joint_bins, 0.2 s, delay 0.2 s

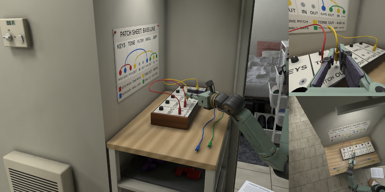R joints -119 25 62 136 100 65 22, 616 256 112, 98 -16 -7, -16 -99 3, 11. Torso joints 610. Base. Camera -43 1181 484, 69 -65 -32, -70 -72 -3

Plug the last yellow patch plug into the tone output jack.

125 121 131 127 129 130 133 0 128 128 128 128
